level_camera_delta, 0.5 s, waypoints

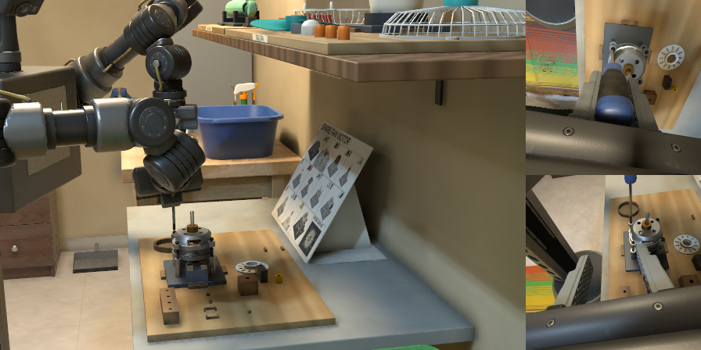R -185 319 1254, -23 47 85, 95 -7 29, 52. L -194 306 1467, 0 100 0, 100 0 7, 29. Base. Camera 558, 0 22 97, 100 1 0

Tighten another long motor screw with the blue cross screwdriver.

R500500500 L500507500500528500472 B500500500
